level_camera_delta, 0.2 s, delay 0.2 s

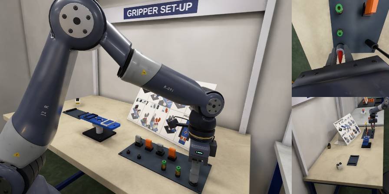R 160 335 400, -1 100 0, 31 1 95, 23. Base. Camera 373, 1 26 97, 100 -5 0

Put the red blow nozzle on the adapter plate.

R450457540500476500478
